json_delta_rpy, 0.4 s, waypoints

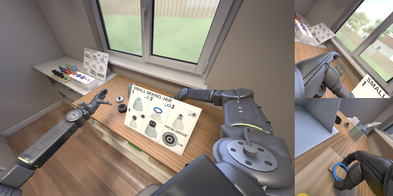R 518 -463 825, 0 0 -100, 87 49 0, 49, tips 13 8 104, 20 70 105, 6 71 105, -8 34 52, -18 34 47. L 619 -65 1041, -6 -100 -7, -100 6 0, 81, tips 13 31 89, 18 -110 90, 4 -111 91, -10 -111 88, -25 -104 72. Base. Head -29 43. Camera 127 -43 1432, 64 -36 -68, -49 -87 0

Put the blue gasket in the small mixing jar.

{"right": {"position": {"x": 12.7, "y": 8.3, "z": 54.9}, "rotation": {"roll": -0.3, "pitch": 0.4, "yaw": 0.0}, "grip": 0.58, "thumb": {"thumb_x": 0.1, "thumb_y": 1.7, "thumb_z": 0.0}, "index": {"index_x": 0.0, "index_y": -0.5, "index_z": 0.0}, "middle": {"middle_x": 0.0, "middle_y": -0.7, "middle_z": -0.1}, "ring": {"ring_x": 0.0, "ring_y": 0.0, "ring_z": 1.0}, "little": {"little_x": -0.1, "little_y": -0.8, "little_z": 0.4}}, "left": {"position": {"x": 0.4, "y": 0.3, "z": -0.2}, "rotation": {"roll": -0.2, "pitch": -0.2, "yaw": -0.2}, "grip": 0.99, "thumb": {"thumb_x": -0.8, "thumb_y": 0.5, "thumb_z": 0.1}, "index": {"index_x": -0.1, "index_y": 0.1, "index_z": 0.2}, "middle": {"middle_x": 0.0, "middle_y": 0.0, "middle_z": -0.1}, "ring": {"ring_x": 0.1, "ring_y": 0.1, "ring_z": -0.2}, "little": {"little_x": -0.7, "little_y": -1.6, "little_z": -2.6}}, "base": {"forward": -0.8, "left": -0.4, "turn_left": 0.0}, "head": {"pan": 0.1, "tilt": 0.0}}
